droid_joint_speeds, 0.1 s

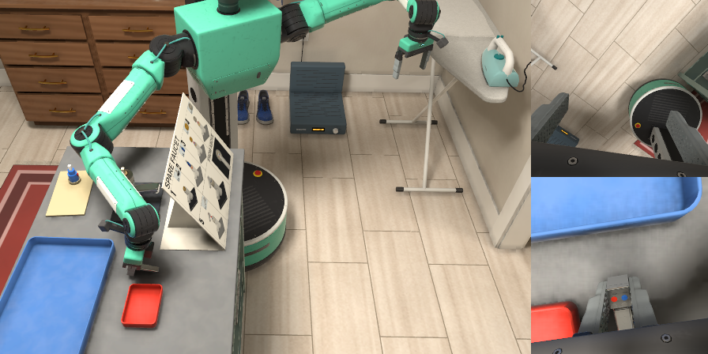R joints 64 57 -58 68 -119 103 -55, 635 -596 25, -15 -25 -96, -87 50 0, 22. L joints 143 70 -126 104 108 -100 30, 510 468 266, 0 0 -100, 0 -100 0, 110. Torso joints 618. Base. Camera 1519 -688 1187, -61 36 -70, 50 87 1

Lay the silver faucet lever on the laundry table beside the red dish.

[-0.02, 0.01, 0.00, 0.01, 0.00, -0.02, 0.01, 0.99, 0.00, 0.00, 0.00, 0.00, 0.00, 0.00, 0.00, 0.00, 0.000, 0.000, 0.000, 0.00]
